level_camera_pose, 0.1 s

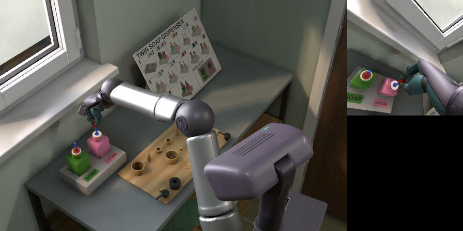R -278 1161 1262, 0 100 5, -67 -4 74, 3, tips 14 38 124, 23 57 125, 6 56 125, -10 43 56, -22 42 51. Base. Camera 1354, -1 67 74, 100 1 0
R431790565500600505433496574003t500500500i500500500m500500500r500500500l500500500 B500500500

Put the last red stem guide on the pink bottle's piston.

R431792565500600505433496574000t501512496i499494498m500494497l501499501
